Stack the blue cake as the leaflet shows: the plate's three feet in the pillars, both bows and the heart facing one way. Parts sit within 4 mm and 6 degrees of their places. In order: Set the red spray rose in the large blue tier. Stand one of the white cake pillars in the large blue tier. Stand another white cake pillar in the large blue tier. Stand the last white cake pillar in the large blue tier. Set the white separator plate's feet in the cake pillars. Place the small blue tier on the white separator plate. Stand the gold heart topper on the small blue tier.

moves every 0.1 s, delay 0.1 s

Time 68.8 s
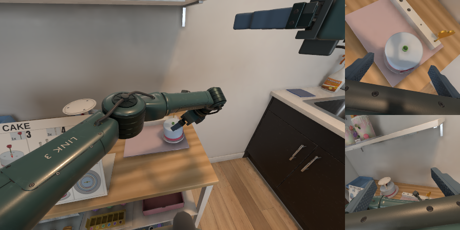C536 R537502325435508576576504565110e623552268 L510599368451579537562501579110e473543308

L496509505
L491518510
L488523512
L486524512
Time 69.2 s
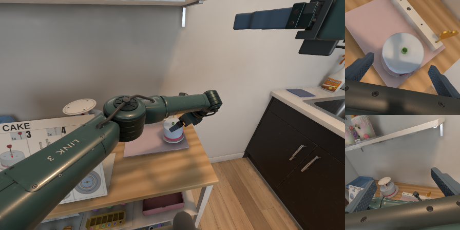C536 R537502325435508576576504565110e623552268 L507604371451579537561501579110e473545308

L486523511
L486521510
L489518508
L492514506
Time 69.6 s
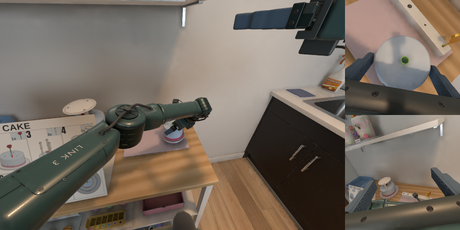C536 R537502325435508576576504565110e623552268 L501614376451579537561501579110e472552308

L496508503
L498503502
hold
hold
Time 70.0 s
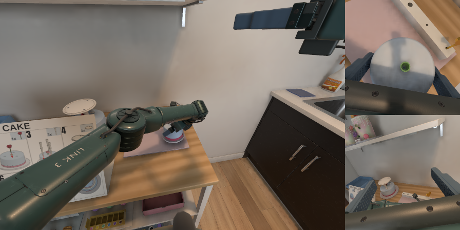C536 R537502325435508576576504565110e623552268 L499616377451579537562501579110e472553308

L500500500500500500496
hold
L500500500500500500496
hold
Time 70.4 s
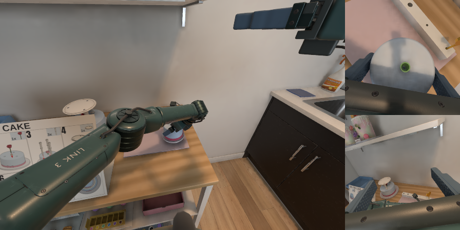C536 R537502325435508576576504565110e623552268 L499616377451579537562501579102e472554308

L500500499500500500496
hold
L500500500500500500496
hold
